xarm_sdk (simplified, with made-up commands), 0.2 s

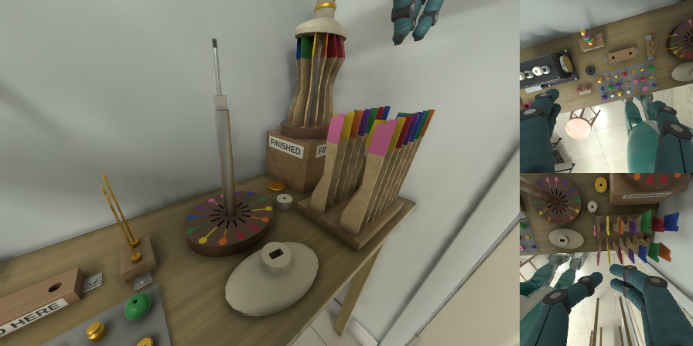R 406 -307 1123, -5 -3 -100, 30 -95 1, 9, tips 0 -14 145, 12 13 146, -12 13 146. L 340 322 1127, 1 -1 -100, 0 -100 1, 126, tips 0 75 145, 12 -74 147, -12 -74 147. Base. Head -19 27. Camera 195 -30 1054, 84 -29 -45, -32 -95 0
right.set_servo_cartesian([405.9, -306.9, 1122.5, 179.2, 3.4, 17.3])
right.set_gripper_position(63)
right.move_thumb(0.0, -13.7, 145.2)
right.move_index(11.5, 12.8, 146.4)
right.move_middle(-11.5, 12.8, 146.4)
left.set_servo_cartesian([340.1, 321.9, 1126.5, 179.7, -0.6, 0.1])
left.set_gripper_position(850)
left.move_thumb(0.0, 75.1, 145.4)
left.move_index(11.5, -74.1, 146.5)
left.move_middle(-11.5, -74.1, 146.5)
base.move(0.0, 0.0, 0.0)
head.move(-18.9, 27.0)

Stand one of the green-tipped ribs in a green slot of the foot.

right.set_servo_cartesian([420.4, -356.7, 1098.6, 177.8, 5.7, 17.2])
right.set_gripper_position(67)
right.move_thumb(0.0, -14.3, 144.9)
right.move_index(11.5, 12.6, 146.4)
right.move_middle(-11.5, 12.6, 146.4)
left.set_servo_cartesian([340.0, 322.0, 1126.5, 179.7, -0.6, 0.1])
base.move(-0.1, -0.1, 0.0)
head.move(-18.8, 26.9)
